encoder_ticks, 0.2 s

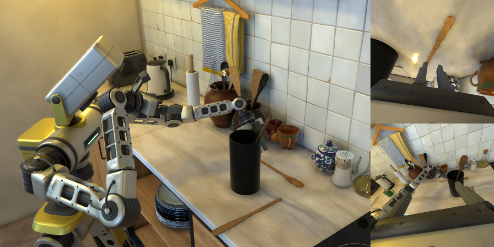R joints 82 20 -33 124 -107 83 40, 367 34 406, 44 82 -37, 85 -51 -12, 110. L joints 62 37 -29 45 71 -75 132, 655 367 61, 48 -38 -79, 62 79 0, 24. Torso joints 432. Camera 706 -995 863, -24 87 -44, 97 23 -7
2984,2277,1668,3456,830,2994,2499,110,2755,2464,1715,2562,2854,1197,3554,24,432

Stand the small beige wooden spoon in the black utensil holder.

2983,2277,1669,3456,831,2993,2498,110,2756,2465,1715,2562,2850,1200,3557,24,432
